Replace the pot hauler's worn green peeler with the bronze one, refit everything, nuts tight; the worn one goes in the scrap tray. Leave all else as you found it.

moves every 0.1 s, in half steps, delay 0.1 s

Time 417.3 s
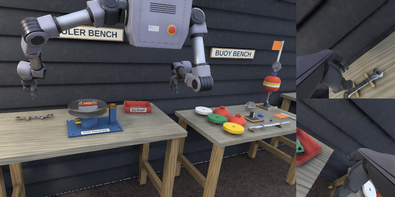C518 R556600622500600500473500596096t515488623i526605624m505606625r484606622l460602603e577561520 L331608554498600501538502408031t515476624i523430625m505430625r489460566l473463560e379509481

L499566498
L503596501
L501604502
L501590502
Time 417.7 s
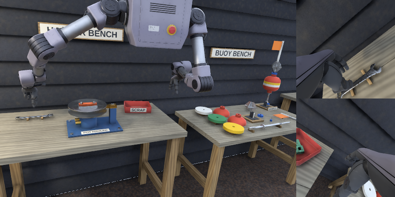C518 R556600622500600500473500596096t515488623i526605624m505606625r484606622l460602603e577561520 L331623554498600501538502408031t515477624i523430625m505430625r489460566l473463560e386525483

L503570501
L500540500
L499516498
hold
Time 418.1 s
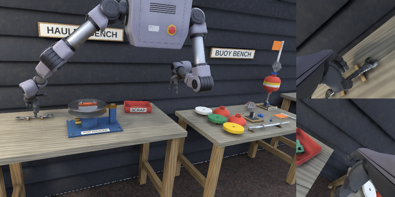C518 R556600622500600500473500596096t515488623i526605624m505606625r484606622l460602603e577561520 L332635555498600501538502408031t515477624i523430625m505430625r489460566l473463560e393538492

hold
L500498500500502500500
hold
hold
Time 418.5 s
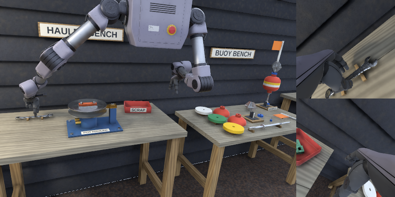C518 R556600622500600500473500596096t515488623i526605624m505606625r484606622l460602603e577561520 L332635554498600501537502407031t515477624i523430625m505430625r489460566l473463560e393538493

L500500500
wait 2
L500514500500498500500
L500526500500496500500
L500530500500496500500
L500524500
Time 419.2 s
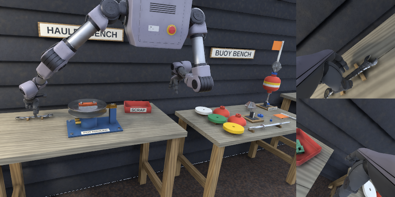C518 R556600622500600500473500596096t515488623i526605624m505606625r484606622l460602603e577561520 L331637554498600501538502408031t515477624i523430625m505430625r489460566l473463560e394540495

L500514500
hold
hold
hold
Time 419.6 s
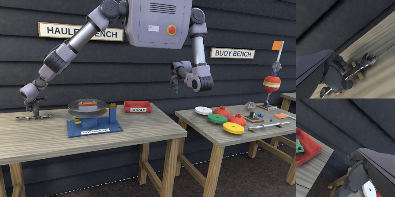C518 R556600622500600500473500596096t515488623i526605624m505606625r484606622l460602603e577561520 L332641554498600501539502408031t515477624i523430625m505430625r489460566l473463560e395542498

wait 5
L499500498
hold
hold
hold
Lt500498500i500502500m500502500
Lt500494500i500505500m500505500
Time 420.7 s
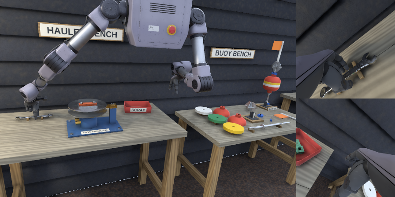C518 R556600622500600500473500596096t515488623i526605624m505606625r484606622l460602603e577561520 L331641554498600501539502408031t515476624i522430625m505430625r489460566l473463560e395542498

Lm500505500
Lt500495500i500505500m500505500
Lt500496500i500505500m500505500
Lt500496500i500505500m500505500
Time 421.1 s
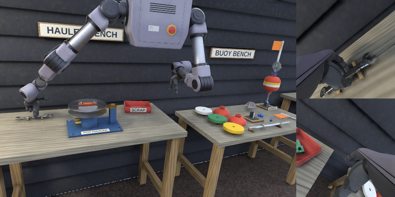C518 R556600622500600500473500596096t515488623i526605624m505606625r484606622l460602603e577561520 L331641554498600501539502408018t515470624i522436625m505436625r489460566l473463560e395542498

Lt500496500i499505500m500505500
Lt500497499i500501499m500501499l500500499
L502500499t501493498i500503499m500502499r500500498l500500498
Lt501492497m500502498r500500497l500500497
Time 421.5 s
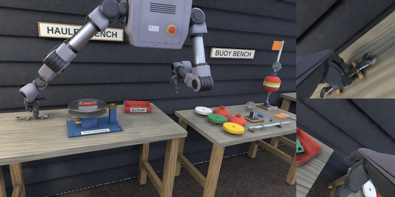C518 R556600622500600500473500596096t515488623i526605624m505606625r484606622l460602603e577561520 L331641554498600501539502408015t515469625i522439625m505439625r489460566l473463559e395542498

Lt501492498i500504499m500504499r500500497
Lr500500497l500500498
Lr500500497l500500498
Lm500504498r500500497l500500498
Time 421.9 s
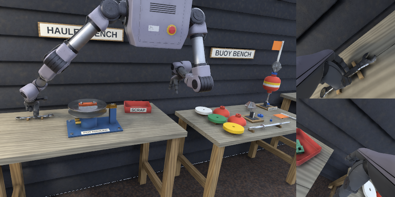C518 R556600622500600500473500596096t515488623i526605624m505606625r484606622l460602603e577561520 L332641554498600501539502408014t515468624i522439625m505439626r489459562l473463556e395542498

hold
Lt501490497i500505498m500504498r500499498l500499498
L500494500t501484495i499509497m500507497r500499498
L500490500t502478492i499511496m500510495r500499498l500499498
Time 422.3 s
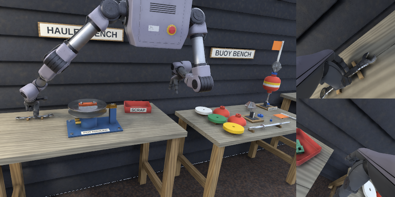C518 R556600622500600500473500596096t515488623i526605624m505606625r484606622l460602603e577561520 L332641554498600501539502408013t515468624i522439625m505440625r488459559l473462554e395542498

L497482499r500499498
L498472501m500510496r500499498l500499498
L499452503500506500500
L505434504499514498500l500499499
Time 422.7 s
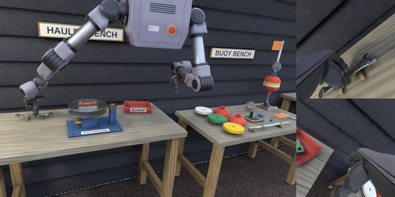C518 R556600622500600500473500596096t515488623i526605624m505606625r484606622l460602603e577561520 L332636554498600501539501408012t515467624i522439625m505440625r488458556l472461552e394540494

L510426508499524498500
L516426511499534498500
L520426513499538498500
L519424514499540498500
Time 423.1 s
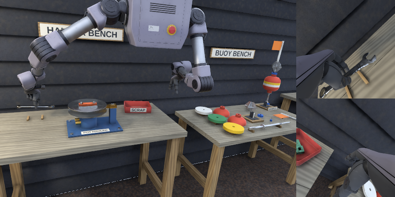C518 R556600622500600500473500596096t515488623i526605624m505606625r484606622l460602603e577561520 L334621556498600500521500402012t515467624i522439625m505440625r488457556l472460551e387528486

L519426514501540497500
L519426514501538497500
L518428512501538497500
L515432512499536498500
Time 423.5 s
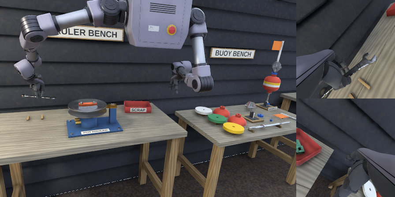C518 R556600622500600500473500596096t515488623i526605624m505606625r484606622l460602603e577561520 L338606558499600500494500400012t515467624i522439625m505440625r488457556l472460551e376507487

L512442511499530498500
L511454510501522497500
L505474504501514497500
L501490502
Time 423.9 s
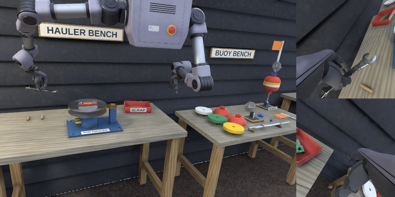C518 R556600622500600500473500596096t515488623i526605624m505606625r484606622l460602603e577561520 L341597560499600500476500403012t515467624i522439625m505440625r488457556l472460551e369490496

L500498500
hold
B499500500
B493498496
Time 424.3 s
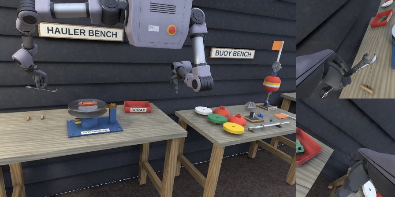C518 R556600622500600500473500596096t515488623i526605624m505606625r484606622l460602603e577561520 L341595560500600500473500404012t515467624i522439625m505440625r488457556l472460551e369488497

B483495490
B470492482
B458490476
B447488470
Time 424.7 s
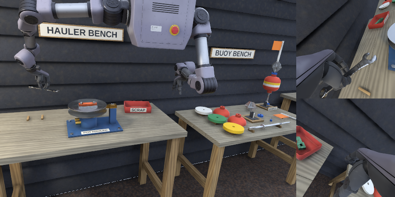C518 R563600613500600500476500597096t515488623i526605624m505606625r484606622l460602603e580561513 L347595559500600500470500405012t515467624i522439625m505440625r488457556l472460551e371489495

B441487466
B436485463
B434485462
B435485463
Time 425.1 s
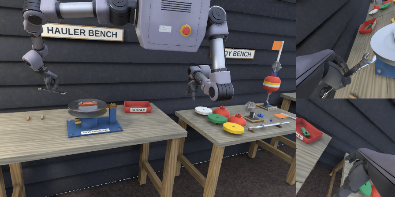C518 R584600585500600500486500599096t515488623i526605624m505606625r484606622l460602603e590561485 L363595552500600500461500408012t515467624i522439625m505440625r488457556l472460551e380488487

B438486464
B445487468
B453489473
B464492479
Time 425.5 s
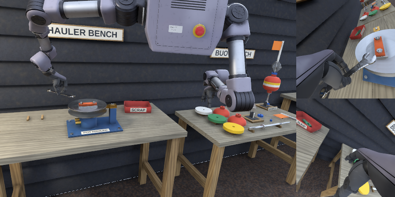C518 R602600554500600500496500600096t515488623i526605624m505606625r484606622l460602603e599560453 L378596544500600500452500412012t515467624i522439625m505440625r488457556l472460551e390488477

B476494485
B489497493
hold
hold
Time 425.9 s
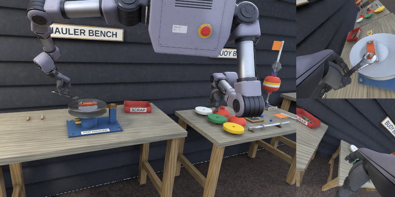C518 R607600543500600500499500600096t515488623i526605624m505606625r484606622l460602603e601560439 L384596540500600500449500414012t515467624i522439625m505440625r488457556l472460551e393488472

hold
hold
hold
hold
